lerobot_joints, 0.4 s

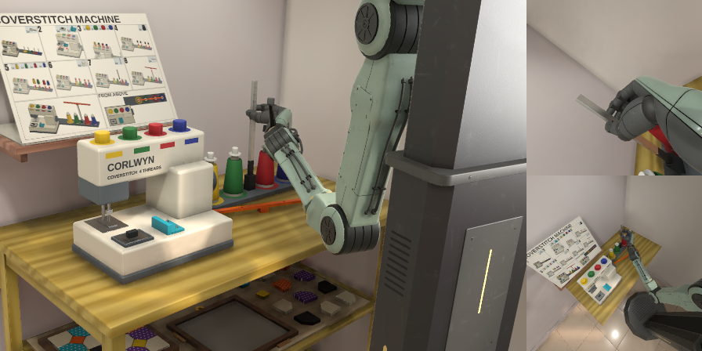R joints 8 5 105 -43 -26 129, 729 -131 248, 98 20 0, 20 -98 2, 10, tips 20 41 148, 31 70 150, 7 70 150, -13 52 67. Torso joints 594. Base. Camera -704 752 615, 80 -51 -31, -52 -85 6
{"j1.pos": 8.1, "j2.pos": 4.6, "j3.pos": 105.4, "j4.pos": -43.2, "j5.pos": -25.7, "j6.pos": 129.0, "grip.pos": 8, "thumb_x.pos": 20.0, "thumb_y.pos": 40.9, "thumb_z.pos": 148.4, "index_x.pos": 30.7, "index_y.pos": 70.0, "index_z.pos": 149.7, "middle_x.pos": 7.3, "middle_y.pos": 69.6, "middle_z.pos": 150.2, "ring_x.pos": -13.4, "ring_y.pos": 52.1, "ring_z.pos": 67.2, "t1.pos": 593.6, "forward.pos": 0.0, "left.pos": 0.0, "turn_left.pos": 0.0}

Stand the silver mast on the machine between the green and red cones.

{"j1.pos": 8.1, "j2.pos": 4.2, "j3.pos": 104.1, "j4.pos": -45.4, "j5.pos": -24.7, "j6.pos": 131.5, "grip.pos": 0, "thumb_x.pos": 22.6, "thumb_y.pos": 69.3, "thumb_z.pos": 136.9, "index_x.pos": 28.2, "index_y.pos": 55.9, "index_z.pos": 144.1, "middle_x.pos": 6.9, "middle_y.pos": 54.5, "middle_z.pos": 142.9, "ring_x.pos": -13.4, "ring_y.pos": 52.2, "ring_z.pos": 67.2, "t1.pos": 593.5, "forward.pos": 0.1, "left.pos": 0.0, "turn_left.pos": 0.0}
